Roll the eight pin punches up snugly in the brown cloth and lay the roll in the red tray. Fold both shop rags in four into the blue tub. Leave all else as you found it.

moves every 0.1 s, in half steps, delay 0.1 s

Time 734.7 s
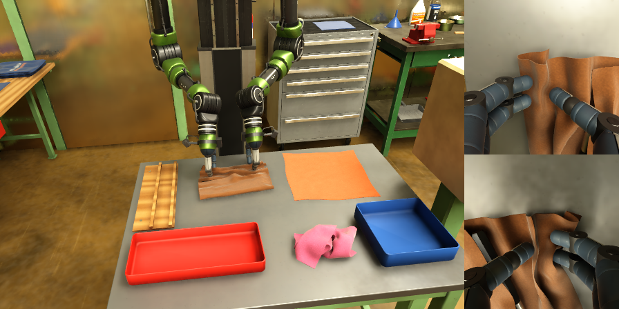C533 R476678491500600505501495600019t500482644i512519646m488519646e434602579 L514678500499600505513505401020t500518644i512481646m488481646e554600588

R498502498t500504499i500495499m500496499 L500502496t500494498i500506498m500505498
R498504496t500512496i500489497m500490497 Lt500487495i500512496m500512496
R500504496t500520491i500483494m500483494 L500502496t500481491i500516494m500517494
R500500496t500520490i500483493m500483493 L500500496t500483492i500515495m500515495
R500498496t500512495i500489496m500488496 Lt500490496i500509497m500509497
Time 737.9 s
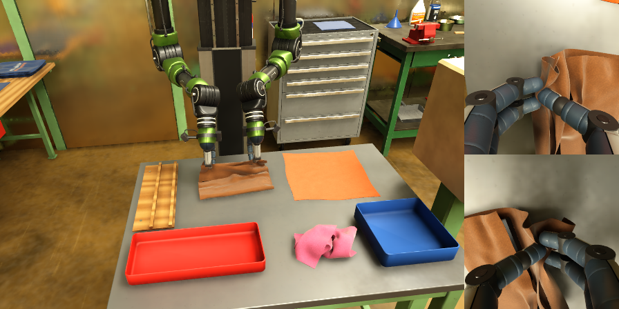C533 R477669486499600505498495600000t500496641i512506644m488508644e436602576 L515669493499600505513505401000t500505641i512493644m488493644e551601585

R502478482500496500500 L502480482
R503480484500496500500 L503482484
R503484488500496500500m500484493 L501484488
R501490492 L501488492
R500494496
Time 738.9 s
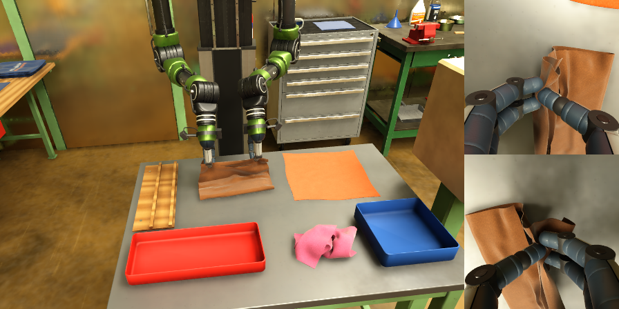C533 R477664481499600506494494600000t500496641i512506644m488507645e438601573 L516664489499600505513505401000t500505641i512493644m488493644e549601582

R501498494496498498500 L501498492
R501498486 L503498484496500498500
R502496480494500499500 L502498476496500498500
R504496474 L504498472494500499500
R503496470494500501500 L505496467
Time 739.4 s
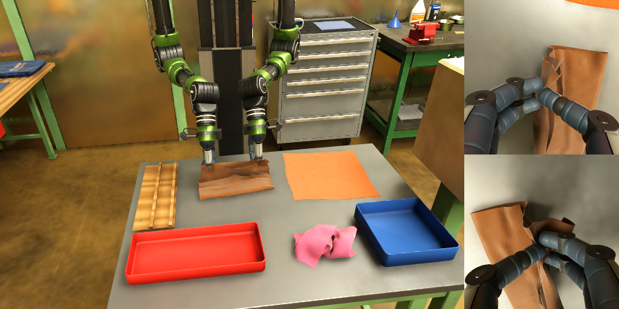C533 R477664479500600504493496600000t500496641i512506644m488507645e438601572 L516664486499600503513503401000t500505641i512493644m488493644e549601581

R503496470 L505496467494500501500
R504498472496500500500 L503496470
R504498476496500498500 L504500474496500498500
R502502478496500498500 L502502478496500498500
R502504480 L502506478
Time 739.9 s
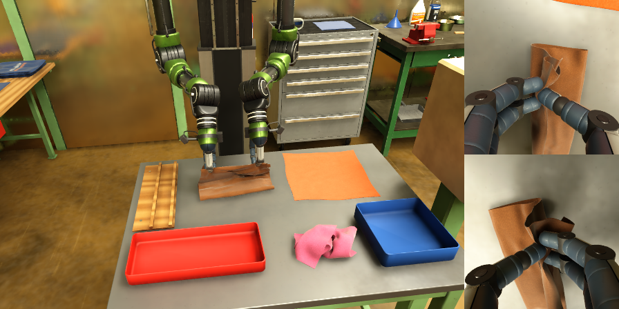C533 R478664473500600501493499600000t500496641i512506644m488507645e440601568 L517664480500600500513500401000t500505641i512493644m488493644e547602577

R502508480496500500500 L502510480
R502512480 L502514480498500500500
R502514480 L504514480498500500500
R503516484498500500500 L502516480496500500500
R503516484 L502516482
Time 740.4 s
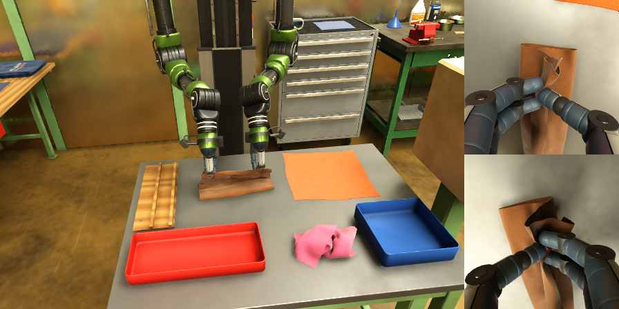C533 R479666469500600499493501600000t500496641i512506644m488507645e441601565 L517666475500600499513499401000t500505641i512493644m488493644e546602574

R501516486496500498500 L501516486
R501514488 L501514488
R499510492 L501510492498500500500
R499506494 L502508496
R500504498498502500500 L500504498496500498500
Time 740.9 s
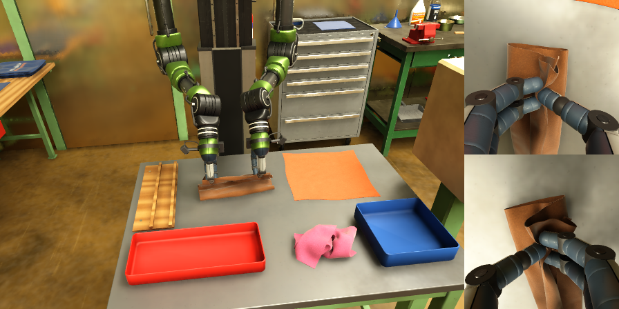C533 R479669466500600497493503600000t500496641i512506644m488507645e442600563 L518669472500600498513498401000t500505641i512493644m488493644e545602571

L500500500
hold
L500498502500500500500
hold
hold
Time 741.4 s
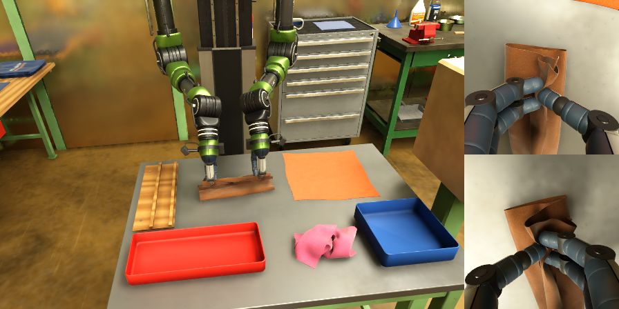C533 R479670465500600497494503600000t500496641i512506644m488507645e442600562 L518670471501600496513496401000t500505641i512493644m488493644e545602571

hold
hold
hold
hold
hold
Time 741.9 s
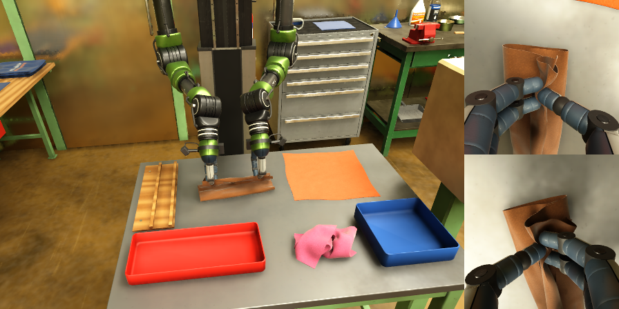C533 R479670465500600497494503600000t500496641i512506644m488507645e442600562 L518670471500600496513496401000t500505641i512493644m488493644e545602571

hold
hold
hold
hold
hold
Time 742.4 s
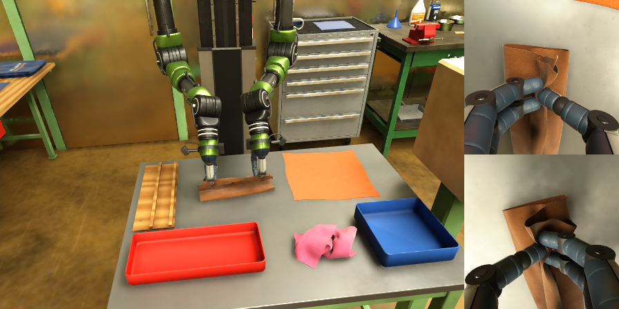C533 R479670465500600497494503600000t500496641i512506644m488507645e442600562 L518670471500600496513496401000t500505641i512493644m488493644e545602571

hold
hold
hold
hold
hold
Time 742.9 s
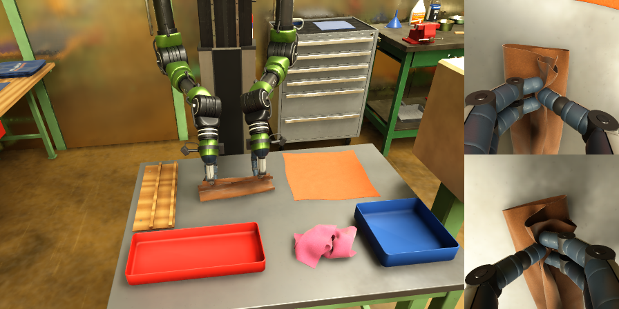C533 R479670465500600497494503600000t500496641i512506644m488507645e442600562 L518670471500600496513496401000t500505641i512493644m488493644e545602571

hold
hold
hold
hold
hold
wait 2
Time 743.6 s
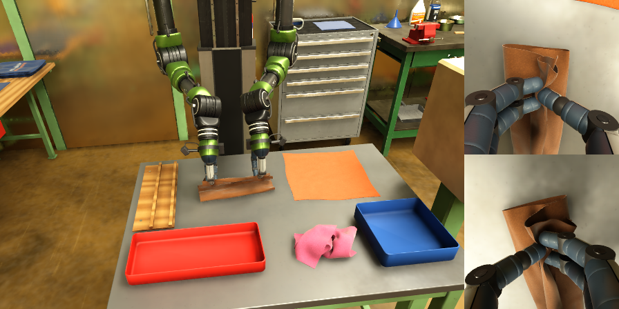C533 R479670465500600497494503600000t500496641i512506644m488507645e442600562 L518670471500600496513496401000t500505641i512493644m488493644e545602571

hold
hold
hold
hold
hold
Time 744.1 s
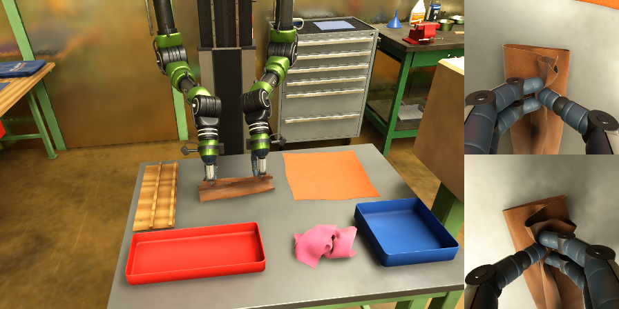C533 R479670465500600497494503600000t500496641i512506644m488507645e442600562 L518670471500600496513496401000t500505641i512493644m488493644e545602571

hold
hold
hold
hold
hold
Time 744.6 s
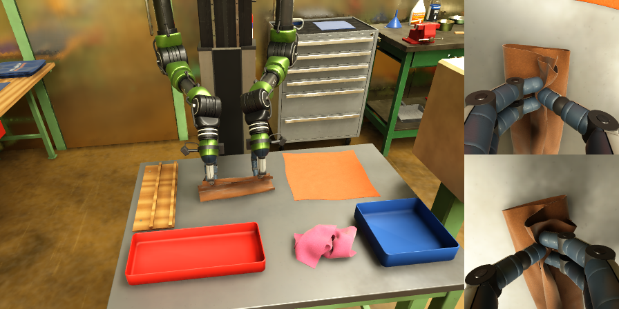C533 R479670465500600497494503600000t500496641i512506644m488507645e442600562 L518670471500600496513496401000t500505641i512493644m488493644e545602571

hold
hold
hold
hold
hold
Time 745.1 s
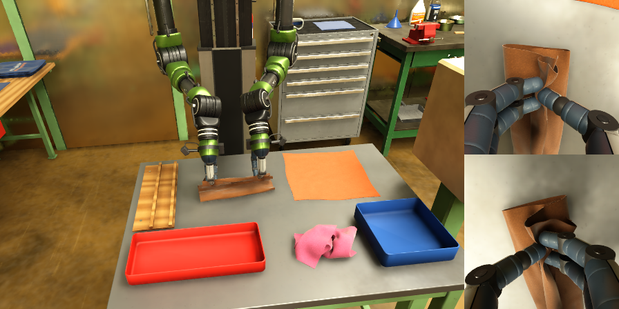C533 R479670465500600497494503600000t500496641i512506644m488507645e442600562 L518670471500600496513496401000t500505641i512493644m488493644e545602571

hold
hold
hold
hold
hold
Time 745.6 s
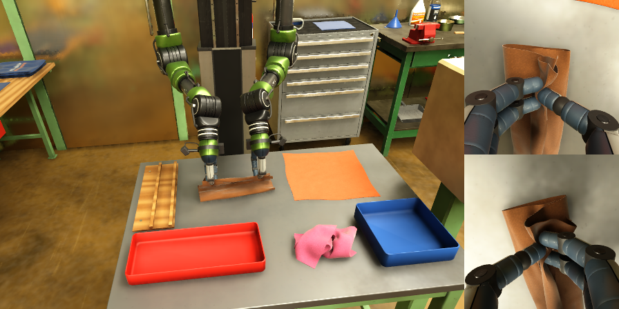C533 R479670465500600497494503600000t500496641i512506644m488507645e442600562 L518670471500600496513496401000t500505641i512493644m488493644e545602571

hold
hold
hold
hold
hold
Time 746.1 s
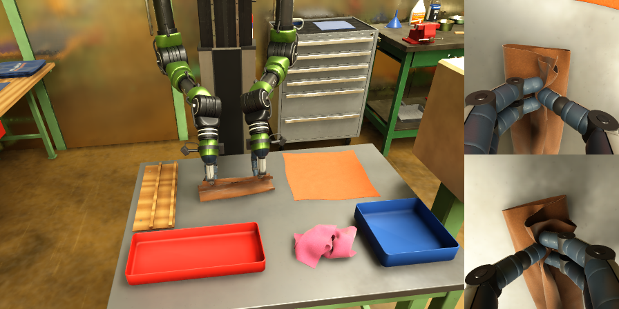C533 R479670465500600497494503600000t500496641i512506644m488507645e442600562 L518670471500600496513496401000t500505641i512493644m488493644e545602571

hold
hold
hold
hold
hold
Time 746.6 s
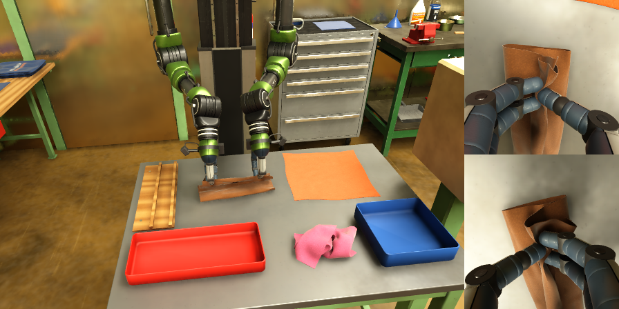C533 R479670465500600497494503600000t500496641i512506644m488507645e442600562 L518670471500600496513496401000t500505641i512493644m488493644e545602571

hold
hold
hold
hold
hold
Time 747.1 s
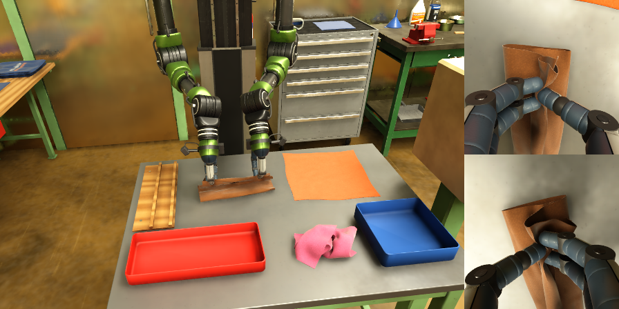C533 R479670465500600497494503600000t500496641i512506644m488507645e442600562 L518670471500600496513496401000t500505641i512493644m488493644e545602571

hold
hold
hold
R500500500 L500500502
R500502498 L500502500
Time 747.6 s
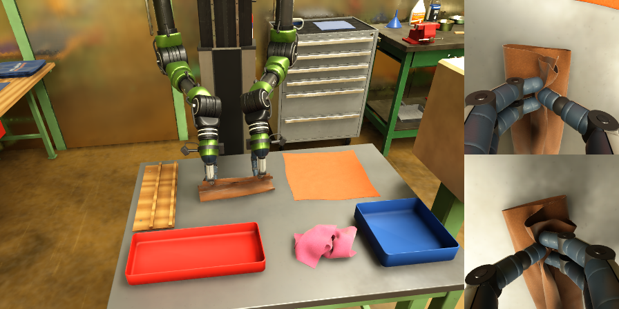C533 R479670465500600497494503600000t500496641i512506644m488507645e442600562 L518670471500600496513496401000t500505641i512493644m488493644e545602571

R500504496 L500506498
R500506496 L500506496
R500506496 L502506496
R502504496t500514493i500488494m500486493 L502504496
R501502494t500510495i500490496m500489495 L502502496t500486492
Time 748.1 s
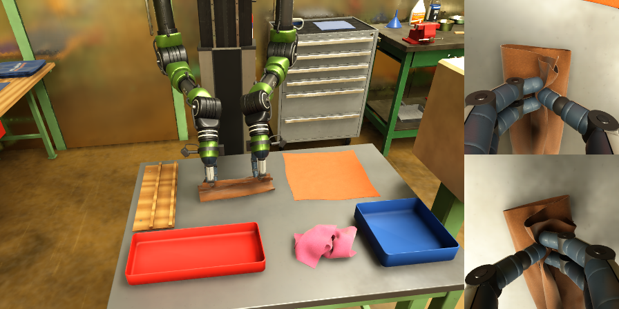C533 R479671464500600497494503600000t500496641i512506644m488507645e443600561 L518671470500600496513496401000t500505641i512493644m488493644e545601570

Rt500509496i500492496m500490496 L500500496t500486493i500513495m500512495
R500500496t500505499i500495498m500494498 L500500496t500491496i500508497m500508497
R500500498t500495502i500503500m500502500 Lt500503502i500499501m500498501
R500498498t500489504i500508502m500507501 L500500498t500511504i500492502m500492502
R500498498t500488504i500508502m500507501 L500498498t500513504i500490502m500490502
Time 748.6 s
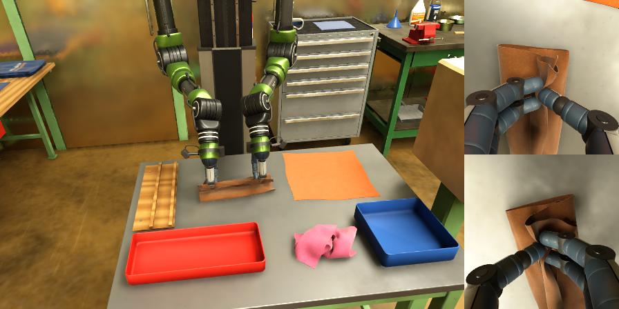C533 R480671463500600497494503600000t500495642i512507645m488508645e443600560 L518671469500600496513496401000t500505642i512493644m488493644e544601570

R500498498t500489502i500509501m500509501 L500498498t500512503i500490502m500490502
Rm500505501 L500498498t500506501i500495501m500495501
Rt500497500
Rt500498500i500503500m500503500 Lt500502500i500498500m500498500
R500494502498500500500m500502500 L500492502498500500500
